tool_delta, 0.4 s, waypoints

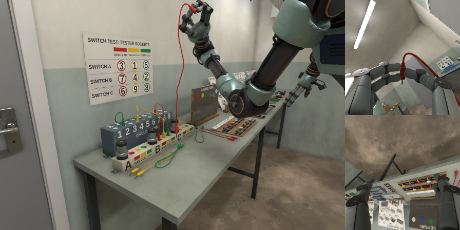R 639 197 999, -3 89 45, -87 19 -45, 126, tips 0 -75 146, 12 74 147, -12 74 147. L 61 -149 686, -31 -50 -81, -79 61 -7, 5, tips 0 12 130, 12 -10 131, -12 -10 131. Base. Camera 420, 0 28 96, 100 -1 0

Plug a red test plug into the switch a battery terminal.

R500500500 L500500500500500500495t500486490i500513492m500514491 B500500500
